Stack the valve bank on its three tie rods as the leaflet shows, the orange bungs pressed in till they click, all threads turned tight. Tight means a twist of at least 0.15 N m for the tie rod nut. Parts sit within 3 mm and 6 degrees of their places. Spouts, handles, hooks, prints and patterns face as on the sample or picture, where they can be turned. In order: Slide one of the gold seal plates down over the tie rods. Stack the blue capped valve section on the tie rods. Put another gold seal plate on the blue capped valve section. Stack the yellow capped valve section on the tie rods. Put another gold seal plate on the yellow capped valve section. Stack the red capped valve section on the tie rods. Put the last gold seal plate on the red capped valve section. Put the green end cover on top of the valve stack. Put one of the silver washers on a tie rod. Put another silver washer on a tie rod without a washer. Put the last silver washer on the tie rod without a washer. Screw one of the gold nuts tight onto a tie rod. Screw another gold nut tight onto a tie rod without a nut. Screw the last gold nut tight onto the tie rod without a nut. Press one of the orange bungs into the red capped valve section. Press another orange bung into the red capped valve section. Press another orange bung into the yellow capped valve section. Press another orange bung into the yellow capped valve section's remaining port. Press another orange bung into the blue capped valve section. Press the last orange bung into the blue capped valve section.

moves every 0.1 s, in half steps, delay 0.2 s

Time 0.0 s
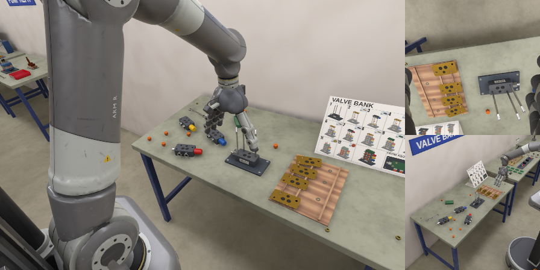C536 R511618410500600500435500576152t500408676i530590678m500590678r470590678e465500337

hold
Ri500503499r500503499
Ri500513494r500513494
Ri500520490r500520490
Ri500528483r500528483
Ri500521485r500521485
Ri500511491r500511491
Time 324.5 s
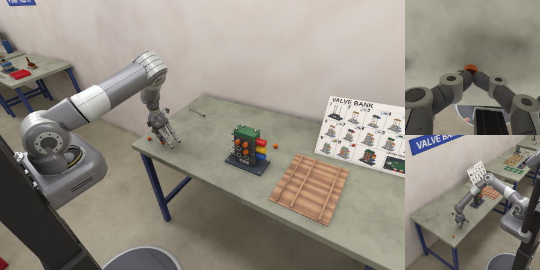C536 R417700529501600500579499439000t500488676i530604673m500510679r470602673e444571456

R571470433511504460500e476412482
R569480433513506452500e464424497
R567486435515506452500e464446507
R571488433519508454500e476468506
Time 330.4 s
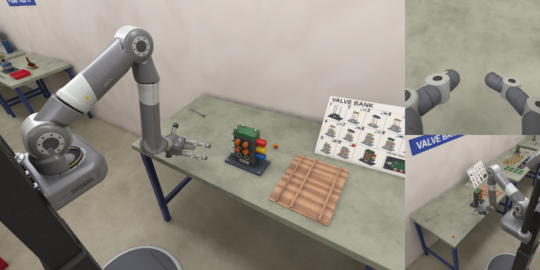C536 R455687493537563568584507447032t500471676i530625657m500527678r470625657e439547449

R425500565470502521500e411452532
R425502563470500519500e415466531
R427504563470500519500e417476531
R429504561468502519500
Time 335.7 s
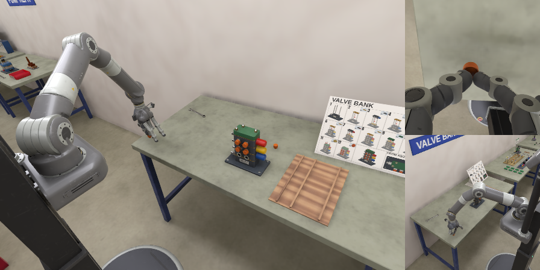C536 R395698544501600501580500439000t500488676i530604673m500511678r470600674e377552483

R573490435524500490500
R571494437526498488500
R573496437528498486500
R573498437528498486500
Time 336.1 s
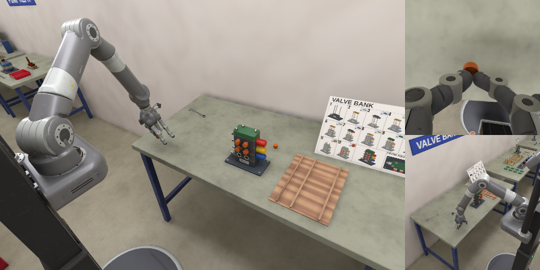C536 R411693531507599516580504440000t500488676i530603674m500511678r470595676e388539475

R573500437528498486500e591492456
R575500437530498483500e591504458
R575500437530498483500e593516458
R577502435530498483500e593528458
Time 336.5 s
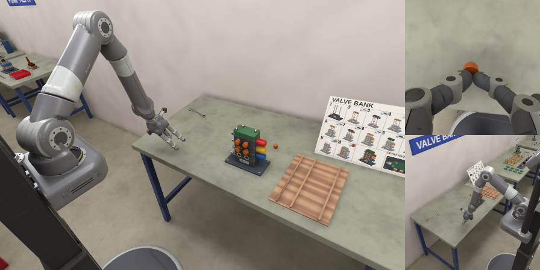C536 R427693517517592536581507442000t500488676i530602674m500511678r470595676e406535466

R581504435530498481500e593540458
R583504433530500479500e595552456
R585504429532500477500e599564450
R591506426532500475500e603578438
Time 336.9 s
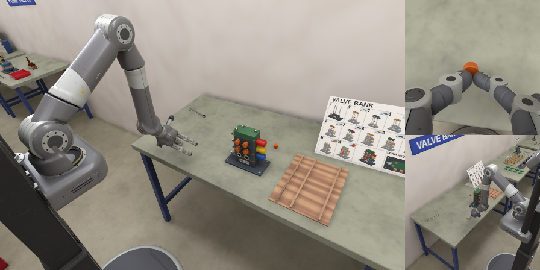C536 R445693503528579555584509446000t500488676i530602674m500511678r470595676e426540456

R597510424532502475500e603588422
R599510424534504473500e598596410
R599510422534504471500e588600400
R599512424532506473500e574604391
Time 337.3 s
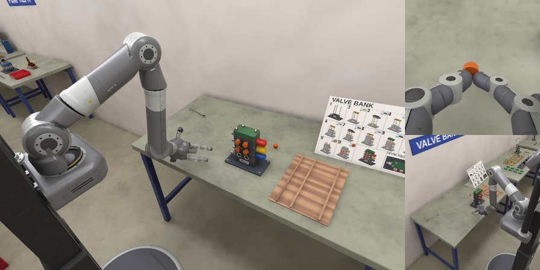C536 R465693487540558571585506447000t500488676i530602674m500511678r470595676e448555443

R601514424532506473500e560600387
R603512426532508471500e544602391
R601512428532510473500e530598397
R601512432528508478500
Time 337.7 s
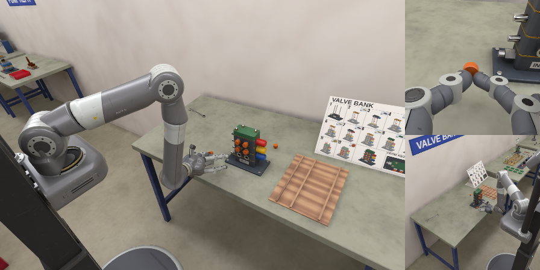C536 R487695471552530580583502445000t500488676i530602674m500511678r470595676e464576420

R603512438522506484500
R597510448514506488500
R570506471506504494500e500532478
R538502493502502498500e498508506
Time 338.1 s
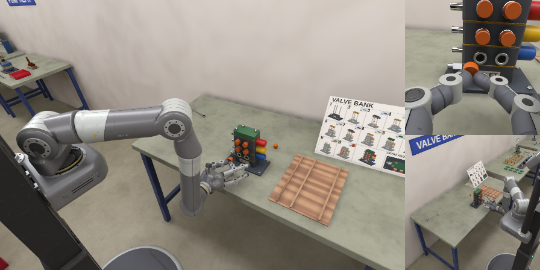C536 R509697456559504580581500441000t500488676i530602674m500511678r470595676e468595400

Re500504506
R504500502
hold
hold
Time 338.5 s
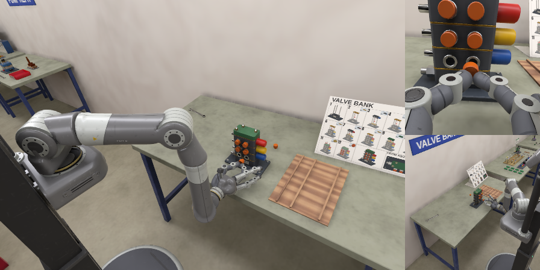C536 R519697452560500580580500440000t500488676i530602674m500511678r470595676e468599397

hold
hold
R498502500
hold
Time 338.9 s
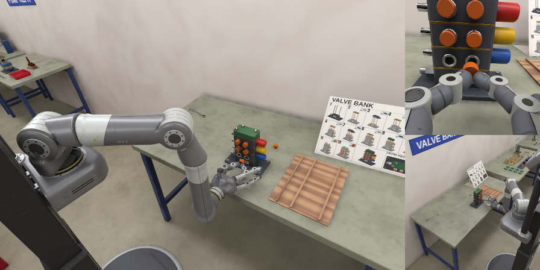C536 R519697452561500579579500439000t500488676i530602674m500511678r470595676e468599397

hold
hold
R512502512
R522502524
R522502524
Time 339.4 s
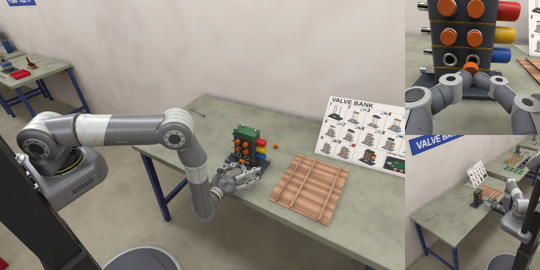C536 R519697452561500579579500439000t500488676i530602674m500511678r470595676e468599397

R516500518
R510500514
R510500514
R510500514
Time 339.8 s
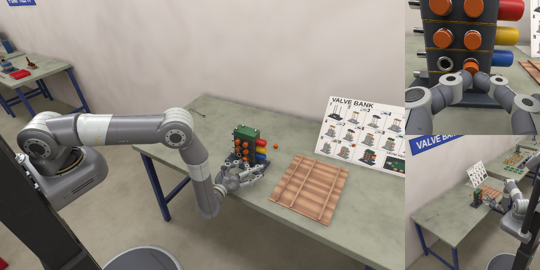C536 R524698457561500580580500439000t500488676i530602674m500511678r470595676e468600400

R510498512
R506498510
hold
hold
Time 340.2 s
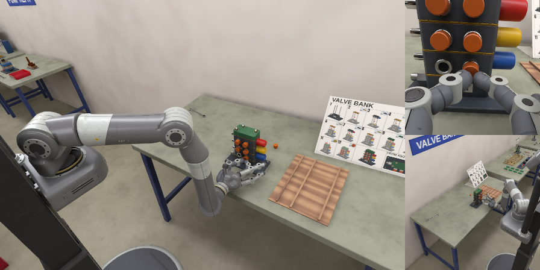C536 R525698459561500580580500439000t500488676i530602674m500511678r470595676e468600401

R506498508
R508500510
hold
hold
R504498506t500524486i500503498m500461476r500503499
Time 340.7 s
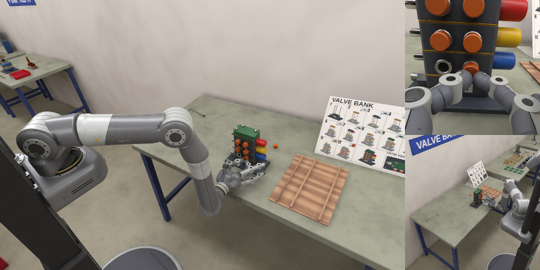C536 R525698459560500580580500440000t500488676i530602674m500511678r470595676e468600401

R500498502t500512493i500513492m500478488r500513493e498496510
Rt500498499i500520485m500499498r500519489e498496510
R500500502t500493500i500518487m500507500r500522486
Rt500492501m500508501r500519487
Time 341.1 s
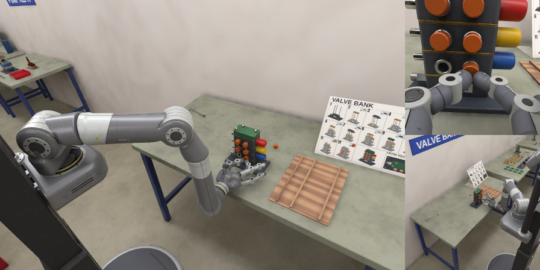C536 R525698459561500580580500439000t500487675i530606671m500511678r470602672e468600402

Rt500491502m500508501
R498498498t500493501i500505496m500505500
R488498482t500490500i500505495m500509500r500502498
R475498466500502502500m500508500
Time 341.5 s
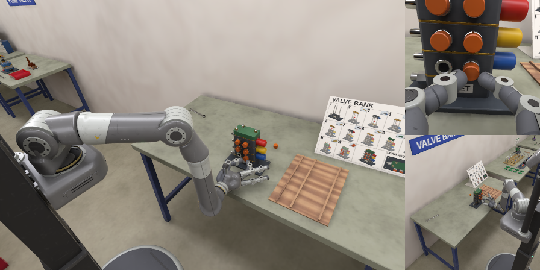C536 R525698459561500580580500439015t500480676i530620661m500518678r470623658e468600403

R469492455496506506500i500504496
R471482450492510512500i500503497
R483472460486518520500i500503497
R498464472480526526500e493388538
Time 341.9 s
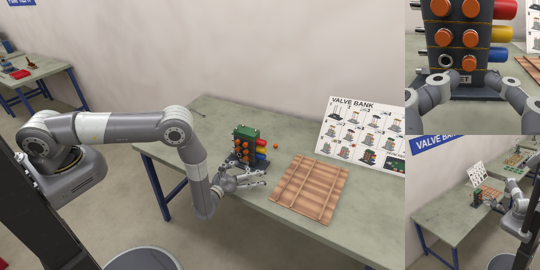C536 R520697451563504577577501436031t500472676i530620661m500526678r470625657e468597398

R504458482475530530500i500503497e479368566
R508454486473530530500i500503497
R512454484471530531500i500503497
R514454486471528531500i500507494
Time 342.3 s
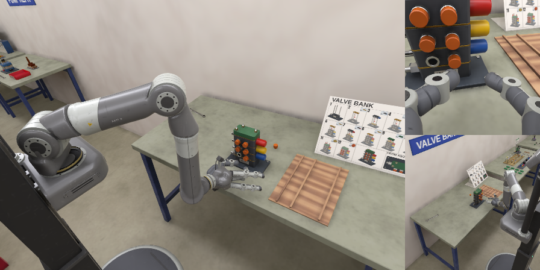C536 R520689444574529561563505422032t500471676i530618662m500527678r470625657e467574405

R516454490472522528500
R516458494474518526500i500508493
R518460494476514526500i500503497
R518462494478512528500
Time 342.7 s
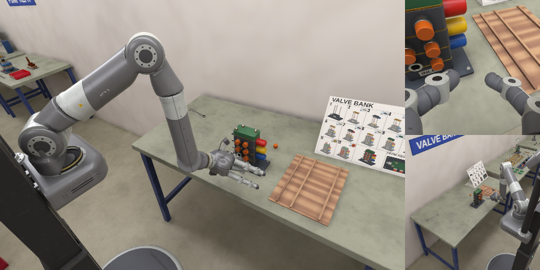C536 R523680441574555538547499412032t500471676i530623658m500527678r470625657e455547419

R518462494480510528500
R516464496482506528500
R516468496484504528500
R518470494486504528500
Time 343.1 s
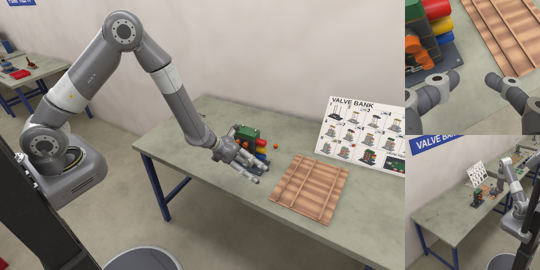C536 R526672439563574523540495408032t500471676i530625657m500527678r470625657e443532424

R516474494488504526500
R516474494490504524500
R514476496492504526500
R516476496492504526500
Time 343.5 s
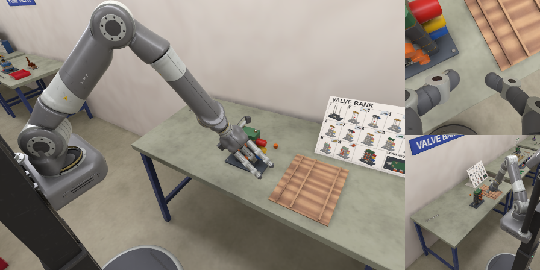C536 R529667437547587514538494408032t500471676i530625657m500527678r470625657e441526414

R516476496492504528500e525522446
R516476498493504532500e529530459
R518474496493506534500
R516476500493508534500
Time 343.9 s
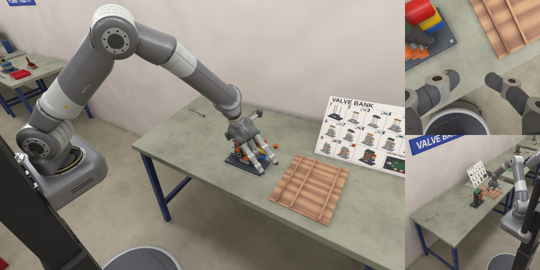C536 R532661436529595507536496407032t500471676i530625657m500527678r470625657e445528401

R518474502495508530500
R520470502494506526500
R516474500496504518500
R512482502498502508500
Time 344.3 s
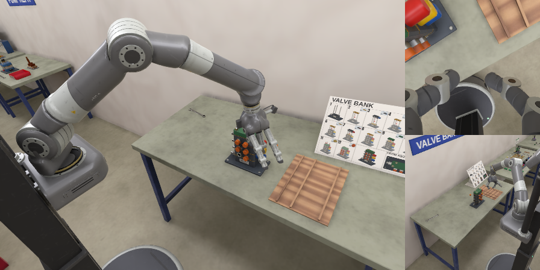C536 R536655436506600502532500405032t500471676i530625657m500527678r470625657e452536400

R506492502
hold
hold
hold
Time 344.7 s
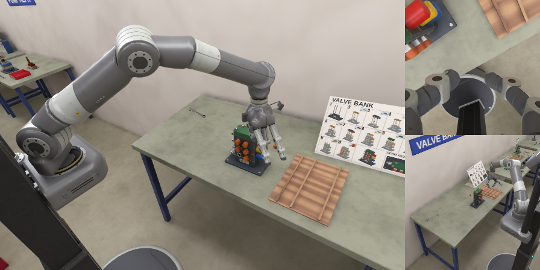C536 R538651436500600500530500405032t500471676i530625657m500527678r470625657e454541402

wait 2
B504500501
B517500502
B533500503
B543500504
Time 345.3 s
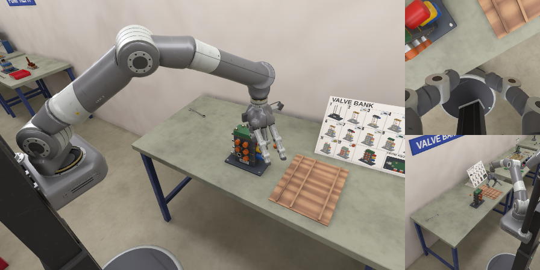C536 R538651436500600500530500405032t500471676i530625657m500527678r470625657e455541403

B545500505
B538500505
B524500503
B511500502
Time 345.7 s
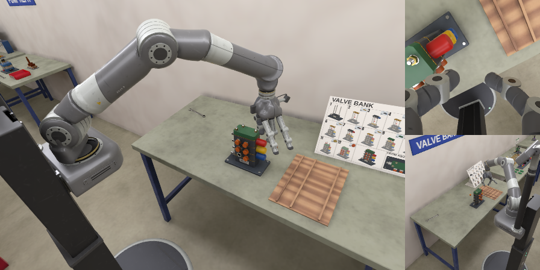C536 R549652452500600500532500405032t500471676i530625657m500527678r470625657e466541417

B512500502
B525500505
B540500508
B551501510
